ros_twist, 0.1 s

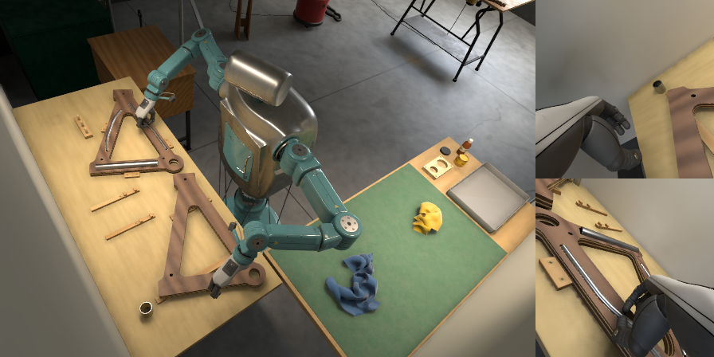R 341 -419 20, -1 4 -100, 97 25 0, 2, tips 18 34 106, 19 57 108, 7 45 62. L 477 434 170, 0 0 -100, -96 -27 0, 38, tips 16 -20 124, 21 -73 125, 4 -73 125. Base. Camera 750 742 1275, -46 -41 -79, -80 58 16

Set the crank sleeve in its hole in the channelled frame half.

right_twist: {linear: {x: 0.000, y: 0.000, z: 0.000}, angular: {x: 0.00, y: 0.00, z: 0.00}}
right_gripper: {position: 0.011}
right_thumb: {thumb_x: 0.000, thumb_y: 0.000, thumb_z: 0.000}
right_index: {index_x: 0.000, index_y: 0.019, index_z: 0.000}
right_middle: {middle_x: 0.000, middle_y: -0.006, middle_z: 0.027}
left_twist: {linear: {x: 0.000, y: 0.000, z: 0.000}, angular: {x: 0.00, y: 0.00, z: 0.00}}
left_gripper: {position: 0.038}
left_thumb: {thumb_x: 0.000, thumb_y: 0.000, thumb_z: 0.000}
left_index: {index_x: 0.000, index_y: 0.000, index_z: 0.000}
left_middle: {middle_x: 0.000, middle_y: 0.000, middle_z: 0.000}
cmd_vel: {linear: {x: 0.000, y: 0.000}, angular: {z: 0.00}}
